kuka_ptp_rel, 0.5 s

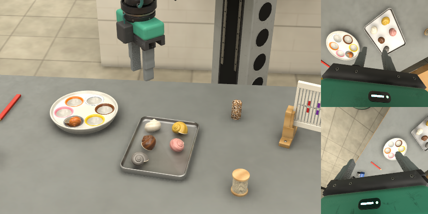R joints 111 4 -90 76 -70 96 -106, 571 93 287, 0 0 -100, 0 100 0, 110. L joints 120 53 -121 95 106 -83 30, 609 363 174, 0 2 -100, 12 99 2, 40. Torso joints 601. Camera 1185 1119 734, -52 -63 -57, -77 64 -1

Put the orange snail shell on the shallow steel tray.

R: PTP_REL {A1 0.06, A2 -0.07, A3 0.02, A4 -0.01, A5 0.03, A6 0.03, A7 0.07}
L: PTP_REL {A1 -8.58, A2 -14.82, A3 1.45, A4 -10.91, A5 1.09, A6 5.79, A7 -0.34}
